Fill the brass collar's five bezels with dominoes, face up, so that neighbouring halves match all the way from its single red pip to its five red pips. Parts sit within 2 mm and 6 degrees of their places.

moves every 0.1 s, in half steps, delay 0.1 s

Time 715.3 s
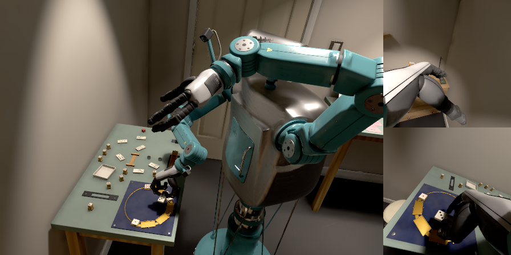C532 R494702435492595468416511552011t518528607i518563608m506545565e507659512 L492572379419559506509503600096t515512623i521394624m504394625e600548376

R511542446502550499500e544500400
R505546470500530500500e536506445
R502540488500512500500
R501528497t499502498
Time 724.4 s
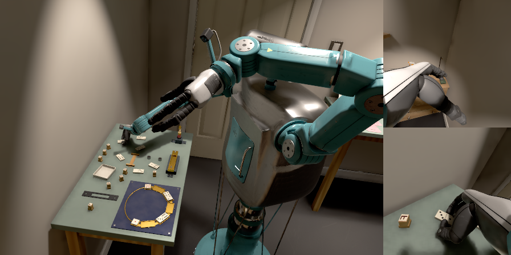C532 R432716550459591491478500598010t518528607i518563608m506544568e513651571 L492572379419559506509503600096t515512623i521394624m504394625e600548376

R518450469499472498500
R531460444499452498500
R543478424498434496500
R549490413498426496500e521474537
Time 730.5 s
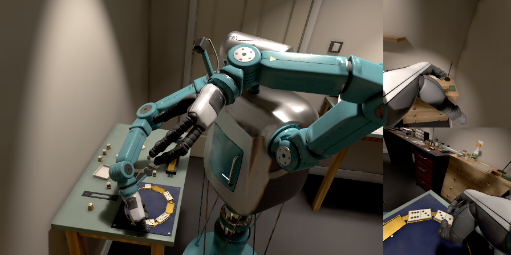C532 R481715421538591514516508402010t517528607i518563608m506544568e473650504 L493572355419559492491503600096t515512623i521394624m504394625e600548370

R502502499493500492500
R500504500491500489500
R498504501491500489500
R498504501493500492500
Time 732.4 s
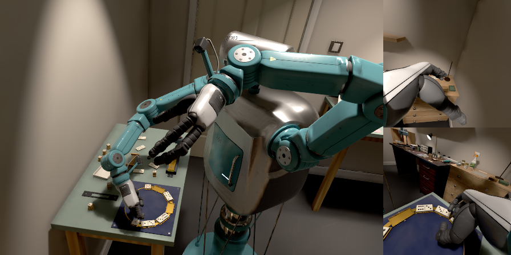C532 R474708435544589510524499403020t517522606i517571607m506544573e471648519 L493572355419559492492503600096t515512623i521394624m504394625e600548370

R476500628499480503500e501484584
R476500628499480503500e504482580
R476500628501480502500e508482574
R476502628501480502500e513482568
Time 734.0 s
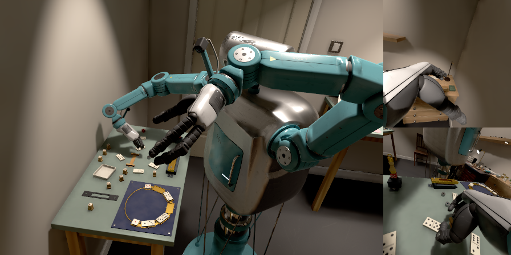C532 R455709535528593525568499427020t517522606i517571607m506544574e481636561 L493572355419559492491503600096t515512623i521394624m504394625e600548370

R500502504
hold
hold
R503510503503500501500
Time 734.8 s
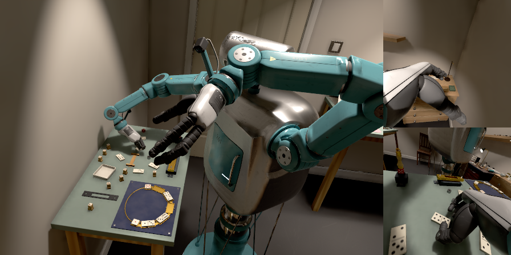C532 R457715537527593527569501428020t517522606i517571607m506544574e481638561 L493572355419559492491503600096t515512623i521394624m504394625e600548370

R506520504
R503510503
hold
R500500500
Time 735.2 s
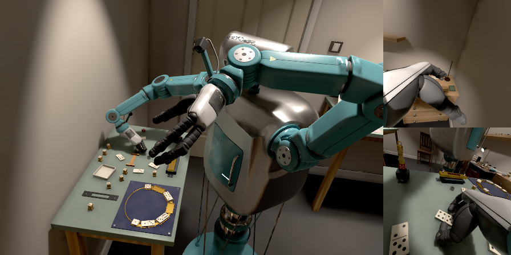C532 R458718538527593527569501428020t517522606i517571607m506544574e482639560 L493572355419559492491503600096t515512623i521394624m504394625e600548370

hold
Rt500502500i500498500
Rt500505500i500495500
hold
Ri501495500
Ri501495500
Rt501501500
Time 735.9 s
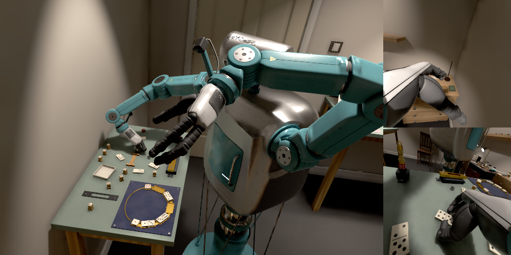C532 R458718538527593527569501428013t517527606i518566607m506544574e482639560 L493572355419559492491503600096t515512623i521394624m504394625e600548370

Rt501502500i500495500
Rt500503500i500495500
Rt500500499i500499500
Rt500503498i500498498m500500498
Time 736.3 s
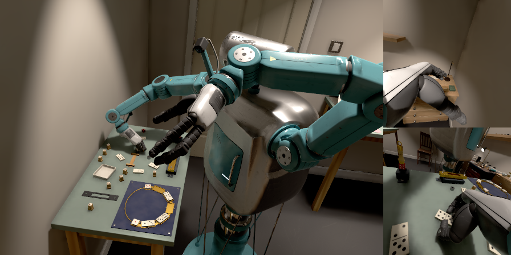C532 R458717538527593527569501428010t517528607i518562608m506544574e482639560 L493572355419559492491503600096t515512623i521394624m504394625e600548370

Ri501497498m500500497
Rt500504499i501496498m500500497
R500498500m500500497
R500488500m500500497
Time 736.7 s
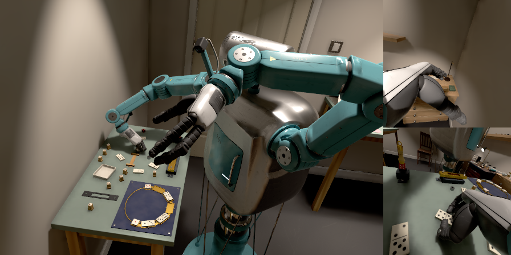C532 R458718538527593527569501428010t518529606i518563608m506544571e482639560 L493572355419559492491503600096t515512623i521394624m504394625e600548370

R501472497500502500500m500500497
R506452487501508502500e506466526
R511442469501516502500m500500497
R525450438501530502500
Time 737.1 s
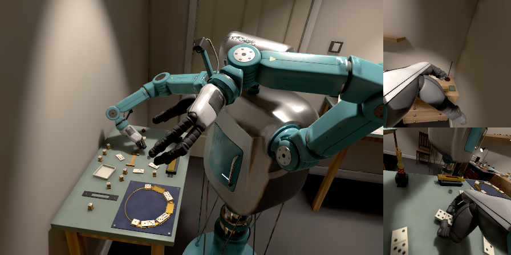C532 R458710536527593526566502425010t518529607i518563608m506544568e483633565 L493572355419559492491503600096t515512623i521394624m504394625e600548370

R535468410502544504500
R542484395502552504500m500501498
R543494388502556504500
R544500385502556506500
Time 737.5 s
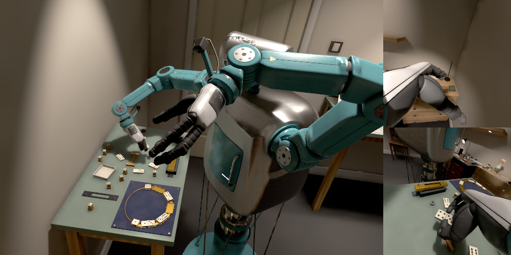C532 R467704514532593517535506406010t518529607i518563608m506545565e487630570 L493572355419559492491503600096t515512623i521394624m504394625e600548370

R546502384502556506500
R545502387502558506500
R545502387502558506500e492504490
R544500390502554504500
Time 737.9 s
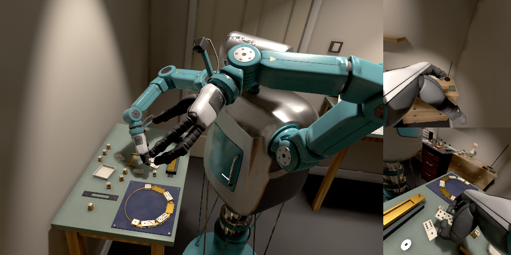C532 R476705493533594509500510400010t518529607i518563608m506545564e488631570 L493572355419559492491503600096t515512623i521394624m504394625e600548370

R542500395503550503500
R536510408503544503500e485552463
R529522423502538504500
R519530451501526502500
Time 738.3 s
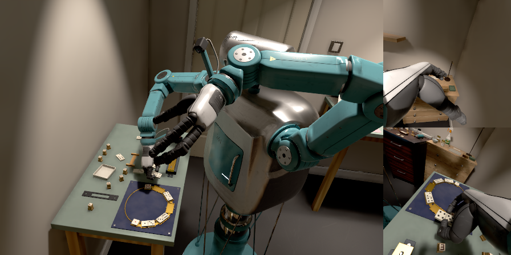C532 R484706472532595501466512407010t518529607i518563608m506545564e484640562 L493572355420559492491503600096t515512623i521394624m504394625e600548370

R509532475498514501500
R501526493
R500516500
R500508500
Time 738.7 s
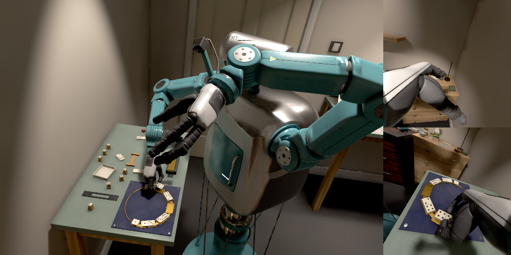C532 R486712467532595497458512410010t518529607i518563608m506545564e484645560 L493572355419559492491503600096t515512623i521394624m504394625e600548370

hold
hold
R502508499502500495500
R504516498503500490500
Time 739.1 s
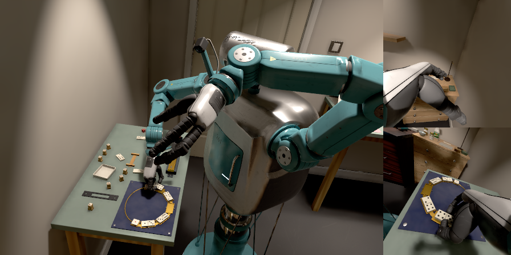C532 R486713467532595497458512410010t518529607i518563608m506545564e484645560 L493572355419559492491503600096t515512623i521394624m504394625e600548370

R502516499
R501512502501500497500
R501508502499500498500
R500504500497500499500
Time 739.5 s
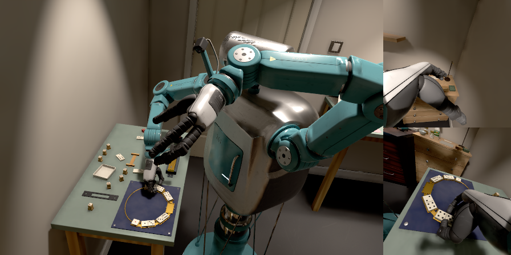C532 R487715466536593498458515410010t518529607i518563608m506545564e484646559 L493572355419559492491503600096t515512623i521394624m504394625e600548370

R501502497496500500500
R500502496493500499500
R501502497490500496500
R500504500485500495500
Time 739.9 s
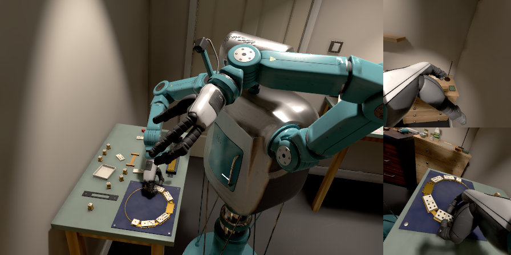C532 R487716466537593495459511410010t517529607i518563608m506545564e485646560 L493572355419559492491503600096t515512623i521394624m504394625e600548370

R500504500486500497500
R498504501490500497500
R498504501
hold
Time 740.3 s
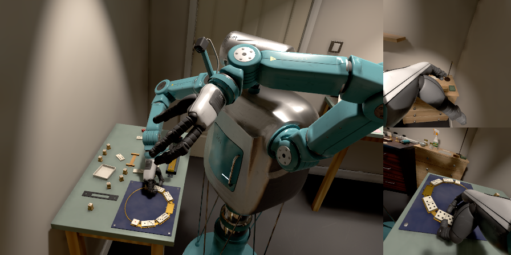C532 R487716466540591487459505409010t518529607i518563608m506545564e486645561 L493572355419559492491503600096t515512623i521394624m504394625e600548370

hold
R500502500t499502499i500498500
Rt500500501i500500501
Rt500499500i500501500
R500500500t500498500i500502500
Rt500497500i500503500
R498498501t500496500i500503500
R494488502t499495500i499506500m500499504
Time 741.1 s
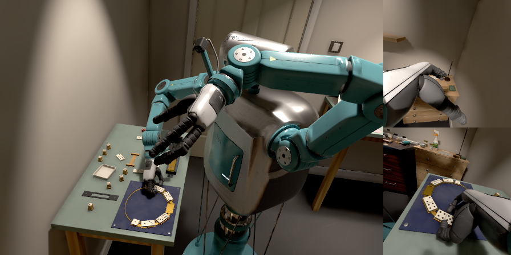C532 R487716466540591487459505409015t518526607i518566608m506545564e486645561 L493572355419559492491503600096t515512623i521394624m504394625e600548370

R485476506m500500506
R468464513500502500500m500500506
R449458523498506501500m500500505
R424464535498510501500t500501500m500499504
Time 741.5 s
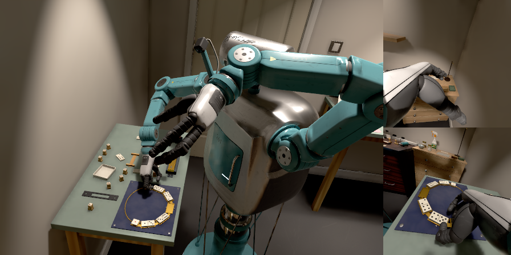C532 R480709469539591486457504410021t517522607i517571608m506544571e486640564 L493572355419559492491503600096t515512623i521394624m504394625e600548370

R405472543499514503500t500501499
R397478548499518503500
R393480550497518503500m500500501
R394482552499518503500
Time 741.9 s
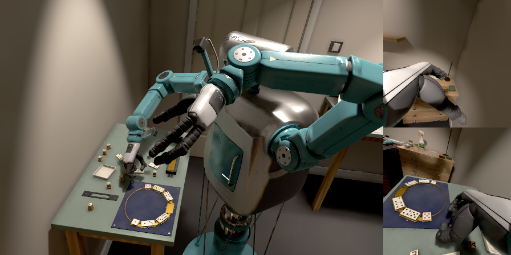C532 R456704479535591479445502416019t517523606i517571608m506543574e486635568 L493572355419559492491503600096t515512623i521394624m504394625e600548370

R399482549499516503500
R411484542499514503500
R427488534499512503500e491494493
R447492524499510503500
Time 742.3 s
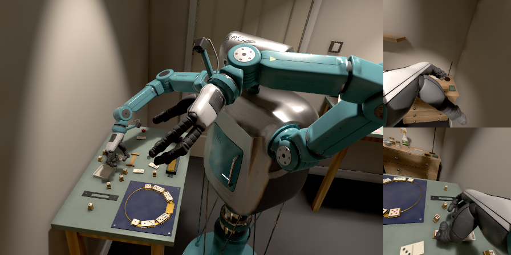C532 R438700487532592475437500422019t517523606i517571608m506544574e485634567 L493572355419559492491503600096t515512623i521394624m504394625e600548370

R466494516
R484498509
R494498502500502500500
hold
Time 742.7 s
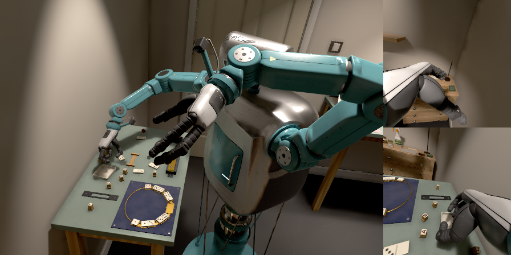C532 R435700489531592474436500423019t517523606i517571608m506544574e485634566 L493572355419559492491503600096t515512623i521394624m504394625e600548370

hold
B499500499
B491499489
R501500502 B478499471
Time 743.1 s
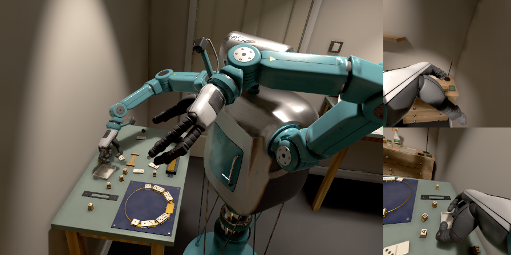C532 R436700491530592474435500424019t517523606i517571608m506544574e487634568 L492572356420559493493502600096t515512623i521394624m504394625e600548371

B466498455
B460498449
B463498454
B475499468
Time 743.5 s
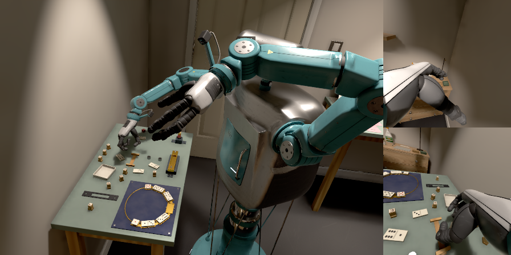C532 R456700518526592469425499434019t517523606i517571608m506544574e516634587 L492572377419559504507503600096t515512623i521394624m504394625e600548375

hold
hold
hold
hold
